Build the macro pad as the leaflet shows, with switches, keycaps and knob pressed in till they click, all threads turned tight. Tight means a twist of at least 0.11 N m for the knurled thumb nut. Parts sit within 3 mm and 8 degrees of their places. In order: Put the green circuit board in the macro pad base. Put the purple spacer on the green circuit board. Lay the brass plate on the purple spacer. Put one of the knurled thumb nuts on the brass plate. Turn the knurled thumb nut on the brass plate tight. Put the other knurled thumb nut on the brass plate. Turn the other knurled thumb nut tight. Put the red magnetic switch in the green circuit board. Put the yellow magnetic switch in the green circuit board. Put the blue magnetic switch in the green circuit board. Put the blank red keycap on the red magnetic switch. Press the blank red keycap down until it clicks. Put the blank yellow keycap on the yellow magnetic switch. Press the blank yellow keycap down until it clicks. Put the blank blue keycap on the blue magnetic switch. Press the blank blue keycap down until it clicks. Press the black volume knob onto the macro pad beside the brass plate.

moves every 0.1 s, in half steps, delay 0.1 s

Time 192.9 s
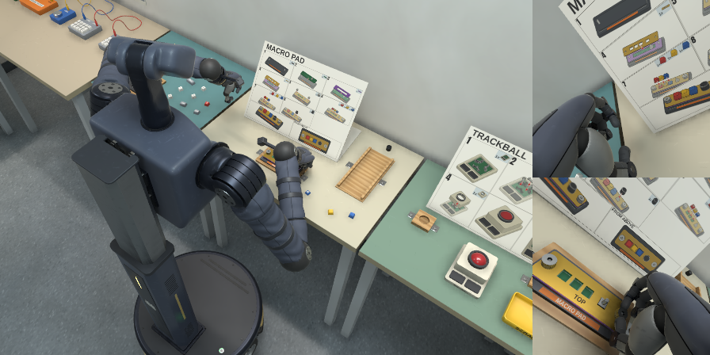C552 R521808497499600500565500576004t517533606i518560607m506543570r491540562l479540556e513789403 L464785565500600500454500411017t517476606i517430608m506457574r490460566l479461559e372732555

R497498500498574499500t502514493i503488493m500500497l500500498
Rt502512494i501489494m500500497r500500497l500500498
R499498502500504500500i499490494m500500497r500501498l500501498
Rt503511494r500501498
Rt502507496i501493496m500501498l500501498
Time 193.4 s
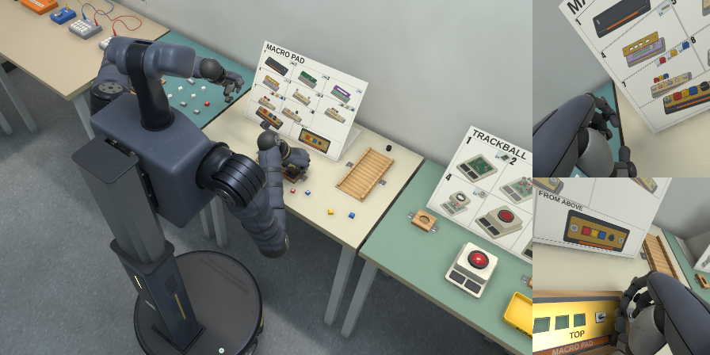C552 R521808496500600500595500531003t517533606i519560607m506543565r490540558l479540553e501793415 L464785565500600500454500411017t517476606i517430608m506457574r490460566l479461559e372732555

Rt501505497i500495497r500501499
R500498503500494500500t501503499i500497499
R500498503500484500500t500501500i501500500m500499501r500500501l500500501
R502500501500458500500t500499500i501501500
R503500502499420502500t500497501i500503500e572476439
